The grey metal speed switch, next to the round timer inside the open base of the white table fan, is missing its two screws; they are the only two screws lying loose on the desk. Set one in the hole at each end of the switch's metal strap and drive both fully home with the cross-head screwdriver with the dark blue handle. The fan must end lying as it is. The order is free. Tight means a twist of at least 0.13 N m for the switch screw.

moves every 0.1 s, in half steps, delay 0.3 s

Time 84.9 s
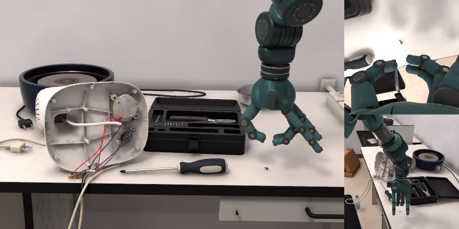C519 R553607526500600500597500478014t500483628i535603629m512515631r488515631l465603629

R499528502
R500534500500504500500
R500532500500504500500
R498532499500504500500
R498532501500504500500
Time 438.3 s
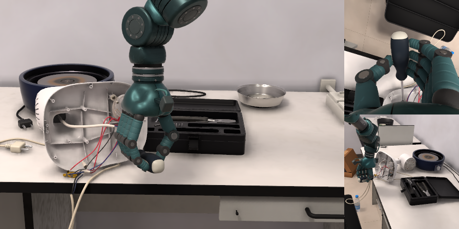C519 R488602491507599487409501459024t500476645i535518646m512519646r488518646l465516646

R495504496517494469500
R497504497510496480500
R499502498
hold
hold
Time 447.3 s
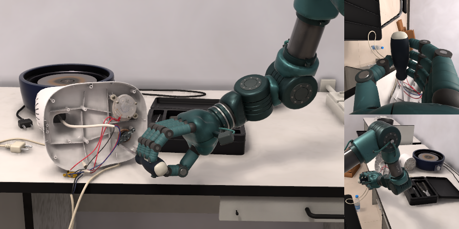C519 R492603491422545457453412494024t500476645i535518646m512519645r488518646l465516646

R496494499517496469500
R496494499515496467500
R496496499515494467500
R494496498515494467500
R494496498515494467500
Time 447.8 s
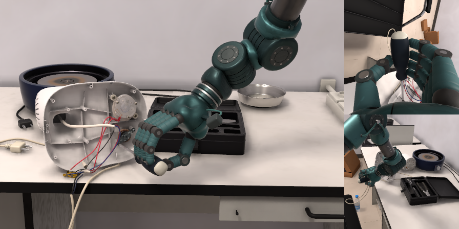C519 R491602491441571461431431480024t500476645i535518646m512519645r488518646l465516646

R494496498515496467500
R494496498515496467500
R493496496515494467500
R492496498515494467500
R494498498517494467500
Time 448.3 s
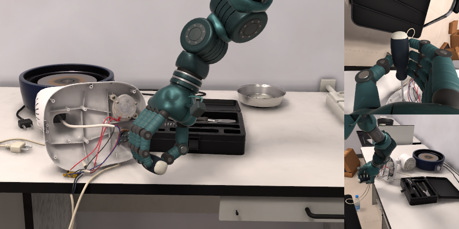C519 R490602491469590471414460469024t500476645i535518646m512519645r488518646l465516646

R494498498517494467500
R493500496515494467500
R493500496515494469500
R493500496515494467500
R495500496515494467500
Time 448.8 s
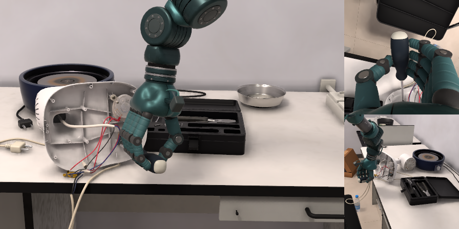C519 R489601491495598482409488461024t500476645i535518646m512519645r488518646l465516646

R495502496515494467500
R494504498515494467500
R493504496515494469500
R495502496510496480500
hold
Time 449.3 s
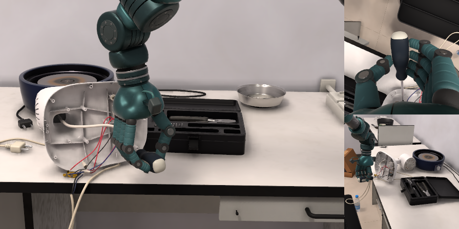C519 R488601490524597495412520457024t500476645i535518646m512519645r488518646l465516646

hold
R500502500502500499500
hold
hold
hold
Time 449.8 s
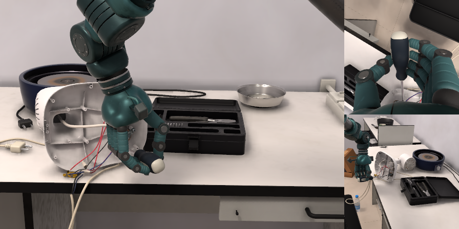C519 R488601490535594501416532457024t500476645i535518646m512519645r488518646l465516646

R499498504
R498498506
R498498506
hold
R499500502
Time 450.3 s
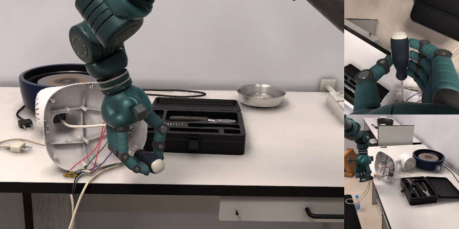C519 R488601491536593501416533457024t500476645i535518646m512519645r488518646l465516646

hold
R499500502
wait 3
R498500501
R498502501
R499502504
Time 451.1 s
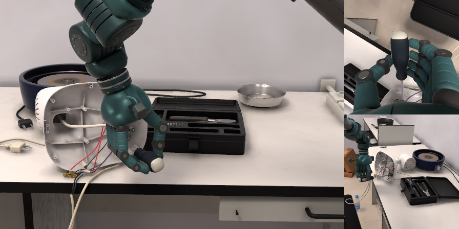C519 R488601491536593501416533457024t500476645i535518646m512519645r488518646l465516646

R499500504499500502500
R501500504495502509500
R503498505493502517500
R502498507490504520500
R503498505490504522500m500486495r500489496
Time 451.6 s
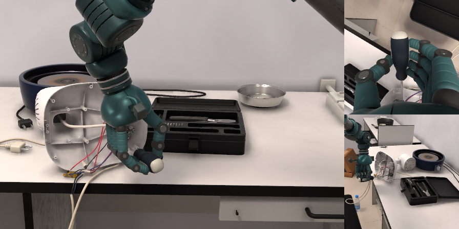C519 R487602491533594500415530457024t500476645i535518646m512519645r488518646l465516646

R503498505489504524500
R503498505489502524500
R503500505490502522500
R503498505490504522500
R503498505489504524500
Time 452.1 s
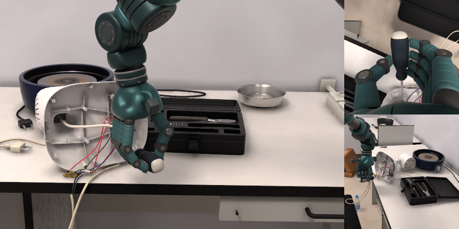C519 R488602492515598491410510458024t500476645i535518646m512519646r488518646l465516646

R503498505490504522500
R501498502494502515500
hold
hold
R503500505496500507500
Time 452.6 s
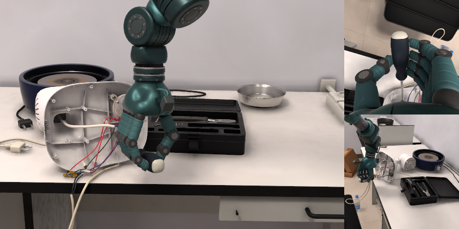C519 R489602492497599483408491461024t500476645i535518646m512519646r488518646l465516646

R505502505492502514500
R505502505491504518500
R503500505493502519500
hold
R499500504498502506500
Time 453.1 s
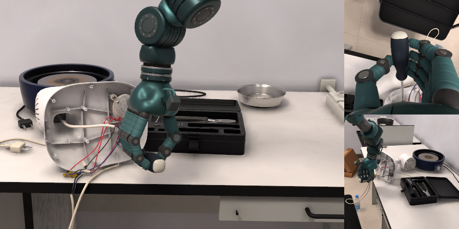C519 R489602492489597479409482463024t500476645i535518646m512519646r488518646l465516646

hold
hold
hold
R501500504496500507500
R503500505492502514500
R503500505491504518500
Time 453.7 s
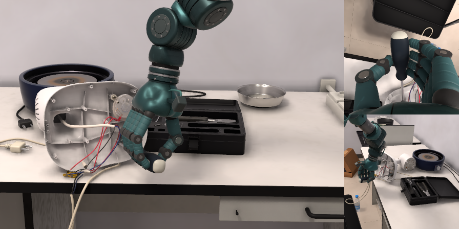C519 R489602492484596477410477464024t500476645i535518646m512519646r488518646l465516646

R501500504493504519500
R501500504
hold
R499500504499500502500
hold
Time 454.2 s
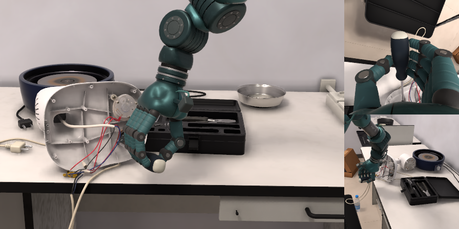C519 R490602492473592473413464467024t500476645i535518646m512519646r488518646l465516646

hold
R499500504496502507500
R501500504494502515500
R503500505493504519500
R503500505493504519500
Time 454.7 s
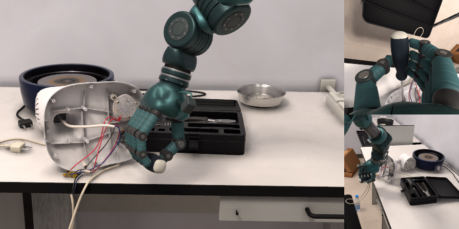C519 R490602492472592472413463467024t500476645i535518646m512519646r488518646l465516646

hold
R499500504496500505500
hold
hold
hold
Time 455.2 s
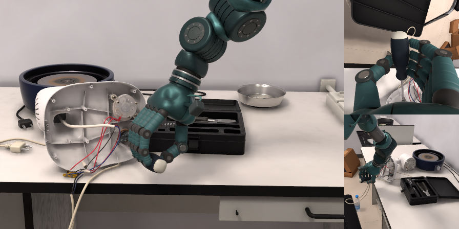C519 R490602493461586468417452471024t500476645i535518646m512519646r488518646l465516646

R501500504498502508500
R501502504494502515500
R503504505493504519500
R501502504493504519500
R501500504
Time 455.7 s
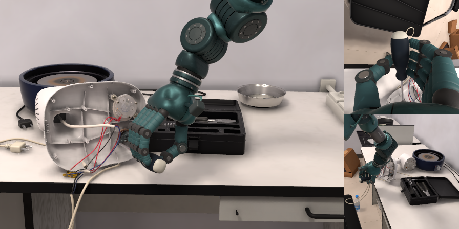C519 R490602493457584467419448472024t500476645i535518646m512519646r488518646l465516646

hold
R499500504499500502500
hold
hold
R500498500
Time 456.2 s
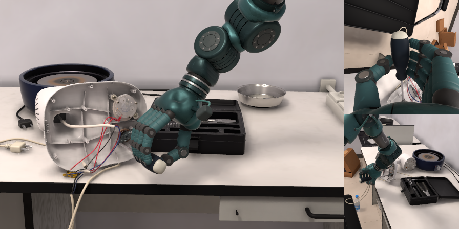C519 R490602493449579464424440476024t500476645i535518646m512519646r488518646l465516646

R502498499
R503498497
R504500495
R502498492
R503498490
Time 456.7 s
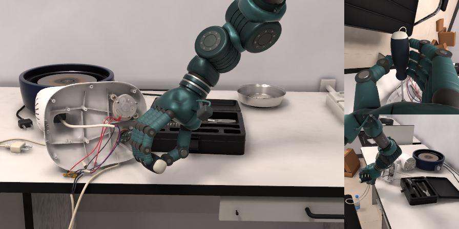C519 R491602493449578464424440476024t500476645i535518646m512519646r488518646l465516646

R503498490
R504498493
hold
hold
R500500500
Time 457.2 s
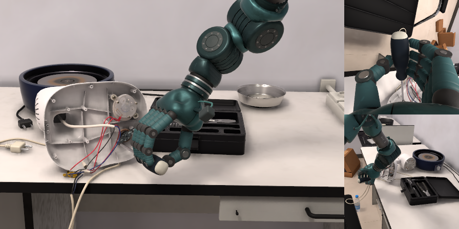C519 R491602490449578464424439476024t500476645i535518646m512519646r488518646l465516646

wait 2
R498500501502498494500
R496500505505498489500
R493498509506498485500
R493498509506498485500
R494498507506498487500
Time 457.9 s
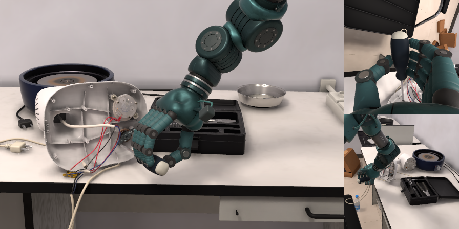C519 R491602491452581465422443475024t500476645i535518646m512519646r488518646l465516646

R496498505505498489500
R499500504
R499500502
R499500502
hold
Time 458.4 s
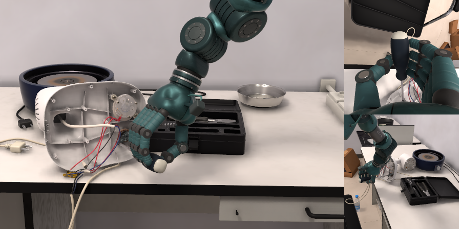C519 R490602492461586468417452471024t500476645i535518646m512519646r488518646l465516646

hold
R499500502
hold
R499500504
hold
R499502504498502506500
R499502504497502512500
R501502504494502515500
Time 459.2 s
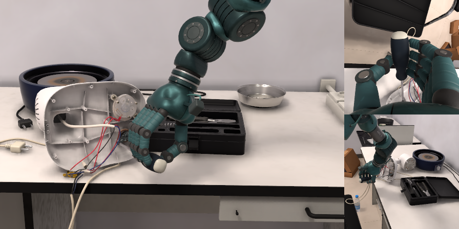C519 R490602493462587468417452471024t500476645i535518646m512519646r488518646l465516646

R503502505493504517500
R503502505493504519500l500492498
R501500504490504520500
R501500504490502520500
R503502505493502519500
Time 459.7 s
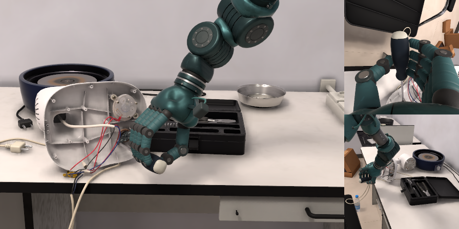C519 R490602493452581465422443475024t500476645i535518646m512519646r488518646l465516646

R501502504493504519500
R501502504491504518500
R499500504494502513500
R499500504
hold
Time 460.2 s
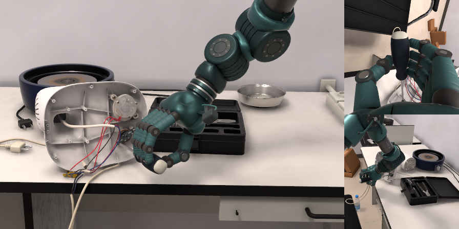C519 R491603493439569461431430481024t500477645i535519646m512519646r488518646l465516647

hold
hold
R501500504495502511500
R501502504491504518500
R503504505490504522500
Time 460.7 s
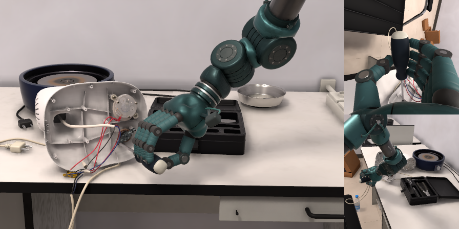C519 R491603493437567460434427483024t500477645i535519646m512519646r488518646l465516647

R501504504489504524500l500491497
R501504504489504524500
R501504504490504522500
R501502504494502515500
hold
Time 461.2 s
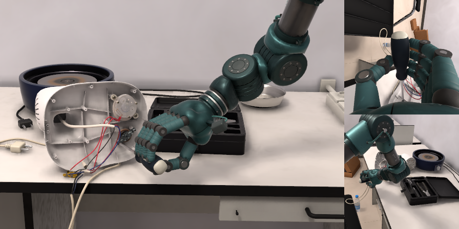C519 R491603493424550457448415492024t500477644i535519646m512520646r488518646l465516647

R499498504499500504500
hold
hold
R499502504495502509500
R499504504493504519500
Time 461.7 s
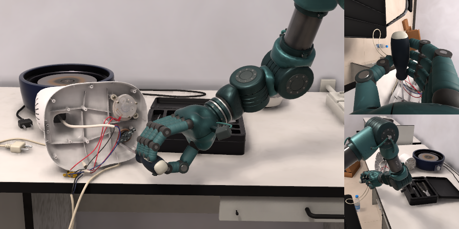C519 R491603493422546457452412493024t500477644i535519646m512520646r488518646l465516647

R501504502489504524500
R501504502489504524500
R501504502489504524500
R499504502490504520500
R501502502494502513500
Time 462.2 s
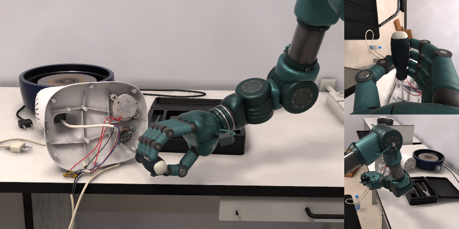C519 R492604493416531456465406500024t500477645i535519646m512519646r488518646l465516647

hold
R499500504
hold
hold
hold
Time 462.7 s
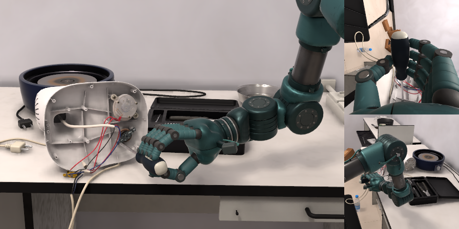C519 R492604493412521457474404505024t500477645i535519646m512519646r488518646l465516647

R500500500
R501498498
R501498496
R502498494
R504498493
R505498491
R505498491
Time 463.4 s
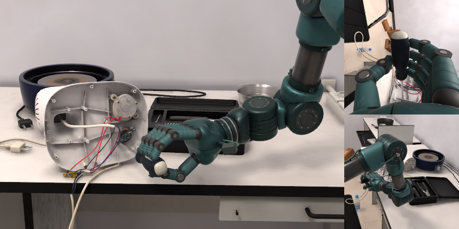C519 R492604492412521457474403505024t500477645i535519646m512519646r488518646l465516647

R502498492
R502500494
hold
hold
hold
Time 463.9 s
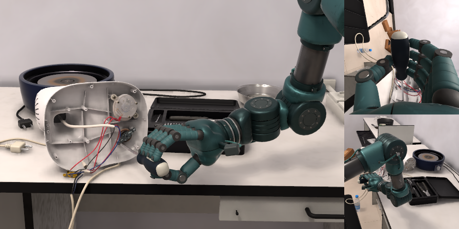C519 R493604491412521457474403505024t500477645i535519646m512519646r488518646l465516647

R498496501505498489500
R498494501511496476500l500490496
R498492501515494469500
R498494501515494467500
R496494501515494467500
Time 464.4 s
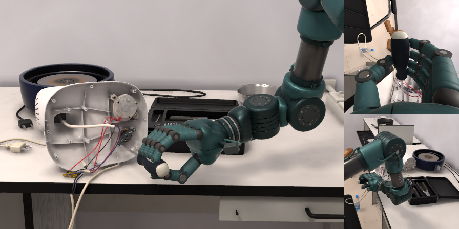C519 R492603490416532456464407500024t500477645i535519646m512519646r488518646l465516647

R496494501515496467500
R496494501515496467500
R496494501515494467500
R496494501515494467500
R494494500517494467500
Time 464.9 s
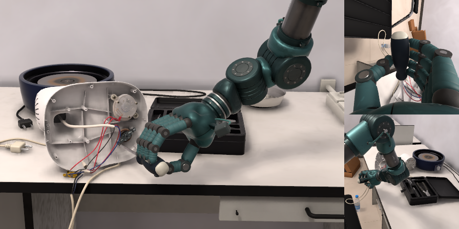C519 R492603491430558458441420487024t500477645i535519646m512519646r488518646l465516647

R494494500517494467500
R494496498515494467500
R494496498515496467500
R494496500515496467500
R494496500515494467500
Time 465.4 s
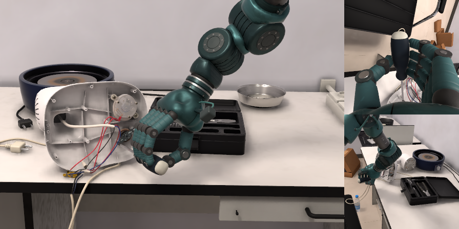C519 R491602491453581465422443474024t500477645i535519646m512519646r488518646l465516647

R494496500515494467500
R492498498515494467500
R492498498517494467500
R492498498517494467500
R494498498515494467500
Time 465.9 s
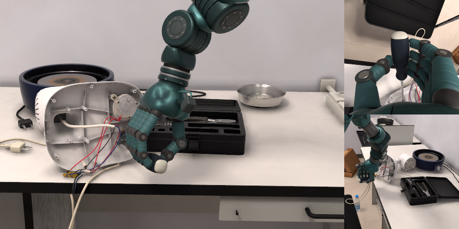C519 R490602491480595475411472465024t500477645i535519646m512519646r488518646l465516647

R494502498515496467500
R492502498515496467500
R492502498515494467500
R492502498515494467500
R494504498515494467500
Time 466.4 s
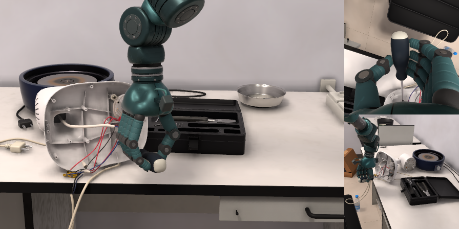C519 R489601491510599488409504459024t500477645i535519646m512519646r488518646l465516647

R494502498515494469500
R496502499510496480500
hold
R500502500
hold
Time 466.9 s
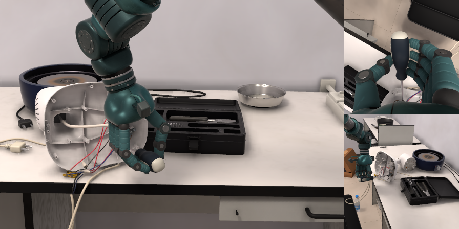C519 R488601491535594500415531457024t500477645i535519646m512519646r488518646l465516647

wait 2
R499498502
hold
R499498502
R499500502
R499500504
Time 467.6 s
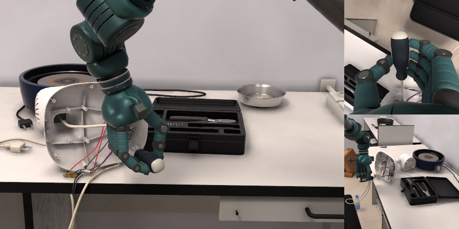C519 R488601491535594501416532457024t500477645i535519646m512519646r488518646l465516647

hold
hold
hold
R498500501
hold
R499500504
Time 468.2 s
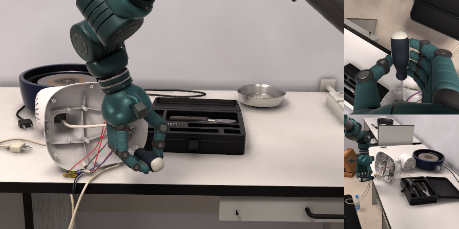C519 R488601492535594501416532457024t500477645i535519646m512519646r488518646l465516647

hold
R499500504498500506500
R501500504497502510500
R503500505494502513500
R501498504494502515500
R501498504493502517500
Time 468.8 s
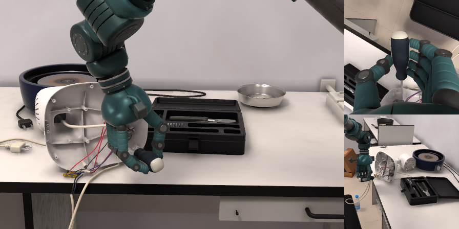C519 R488602492533594500415530457024t500477645i535519646m512519646r488518646l465516646

R501498504491502518500
R503498505490504522500
R503498505489504524500
R503498505489504526500
R503500505489504526500
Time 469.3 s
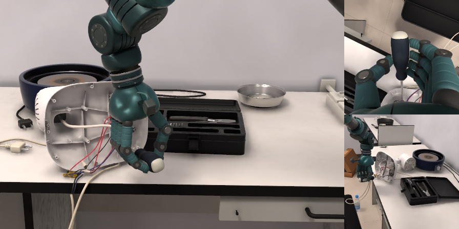C519 R488602492520598493411515458024t500477645i535519646m512519646r488518646l465516646

R503500505489504526500
R503498505489504524500
R503498505489504526500
R503500505489504526500
R505500505489504526500
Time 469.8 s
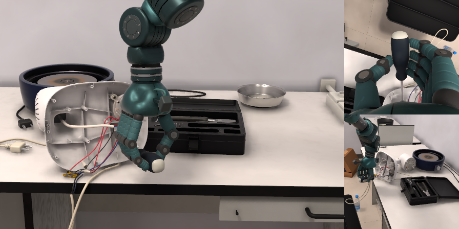C519 R489602492497598483408490461024t500477645i535519646m512519646r488518646l465516646

R505500505489504526500
R503500505489504526500
R503502503489504526500
R503500503489504526500
R503500505487504525500
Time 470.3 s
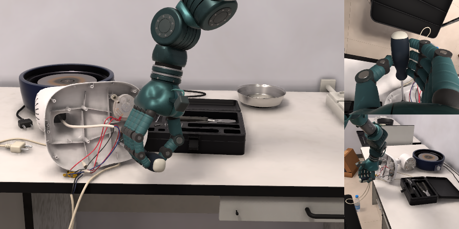C519 R489602493477594475411469465024t500477645i535519646m512519646r488518646l465516646

R503502505487504523500
R503502505489504524500
R503502503489504526500
R503502503489504526500
R503504503489504526500
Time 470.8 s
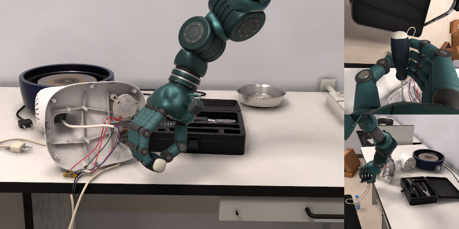C519 R490602493458584467419449473024t500477645i535519646m512519646r488518646l465516646

R503502503489504526500
R503502503489504526500
R503504503489504526500
R501504502489504526500
R501504502489504526500
